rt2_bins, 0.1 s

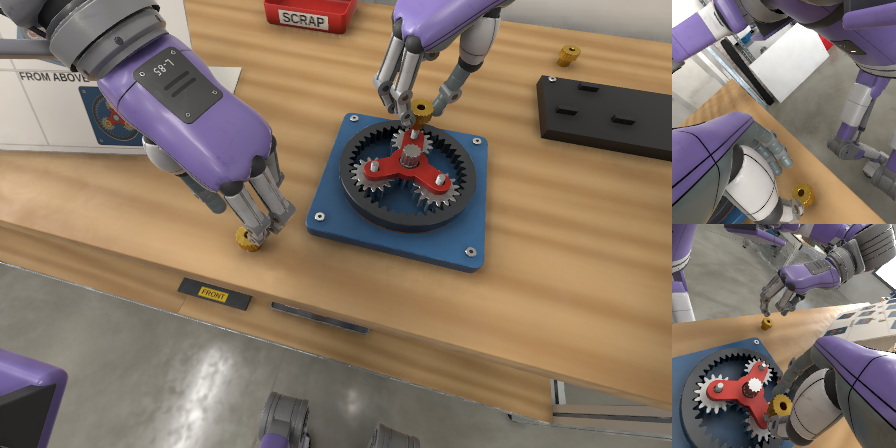R 474 1 84, 0 0 -100, -48 88 0, 19, tips 15 29 124, 24 64 126, 6 64 125, -10 43 56. L 310 145 63, 0 0 -100, 25 97 0, 36, tips 15 -22 124, 24 -72 125, 6 -72 125, -10 -40 66. Base. Head 15 60. Camera 189 18 303, 49 13 -86, 26 -96 0

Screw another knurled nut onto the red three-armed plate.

0 128 129 126 128 130 128 243 128 128 128 128 128 128 128 128 128 128 128 128 128 128 123 128 128 128 160 128 128 128 128 128 128 128 128 128 128 128 128 128 128 128 128 128
